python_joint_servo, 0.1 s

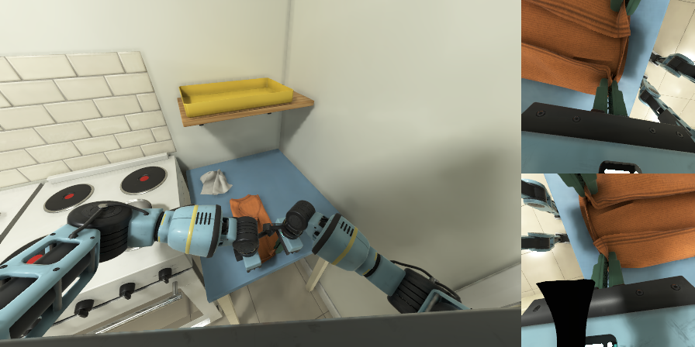R joints 39 22 -50 93 49 -87 -60, 407 -85 818, -1 27 -96, 95 30 7, 5. L joints 77 15 -107 95 62 -69 15, 369 16 816, 8 -4 -100, -96 -29 -7, 4. Torso joints 517. Base. Head -3 40. Camera 96 -4 1451, 76 -4 -65, -5 -100 0
right.servo_j([0.689, 0.386, -0.877, 1.630, 0.854, -1.513, -1.042])
right.gripper.move(0.005)
left.servo_j([1.341, 0.258, -1.859, 1.654, 1.084, -1.200, 0.262])
left.gripper.move(0.004)
torso.move(0.517)
base.move(0.000, 0.000, 0.000)
head.move(-0.050, 0.702)

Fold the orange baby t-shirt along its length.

right.servo_j([0.683, 0.400, -0.873, 1.666, 0.857, -1.527, -1.026])
right.gripper.move(0.007)
left.servo_j([1.345, 0.258, -1.858, 1.675, 1.083, -1.216, 0.281])
left.gripper.move(0.000)
